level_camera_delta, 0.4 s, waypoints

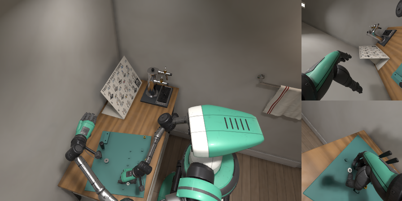R -118 1287 424, 0 100 0, -100 0 -3, 15, tips 17 25 107, 17 68 107, 6 44 74, -10 40 66, -22 39 60. L -308 923 594, -25 76 60, -39 49 -78, 96, tips 15 12 123, 21 -106 124, 4 -106 125, -13 -107 122, -28 -104 102. Base. Camera 2084, 1 76 65, 100 -2 0

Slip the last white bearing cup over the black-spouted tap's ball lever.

R498510500500500500501t500500500i500500500m500500499r500500500l500500500 L500500500 B500500500
